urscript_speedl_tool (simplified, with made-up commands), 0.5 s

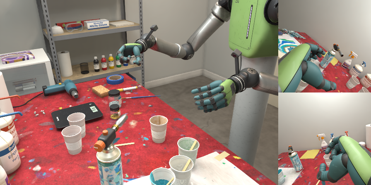R -51 312 940, 3 49 -87, -89 -39 -24, 17, tips 17 23 106, 17 67 108, 6 43 74, -10 40 66, -22 39 59. L 179 355 707, -96 27 6, 11 18 98, 84, tips 15 3 124, 21 -96 125, 4 -97 125, -12 -97 122, -28 -96 107. Camera 1353, -2 43 90, 100 4 0

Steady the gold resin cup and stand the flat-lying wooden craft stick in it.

right: speedl(in_tool([-0.018, 0.004, 0.127, 0.01, -0.32, -0.62]), a=5)
right: rq_move(226)
right: set_thumb([0.000, 0.000, -0.002])
right: set_index([-0.001, -0.004, -0.002])
right: set_middle([0.002, 0.000, 0.000])
right: set_ring([0.002, 0.000, 0.000])
right: set_little([0.001, -0.001, 0.000])
left: speedl(in_tool([-0.057, 0.090, 0.040, -0.10, -0.21, -0.09]), a=5)
left: rq_move(32)
left: set_thumb([0.000, 0.000, 0.000])
left: set_index([0.000, 0.000, 0.000])
left: set_middle([0.000, 0.000, 0.000])
left: set_ring([0.000, 0.000, 0.000])
left: set_little([0.000, 0.000, 0.000])
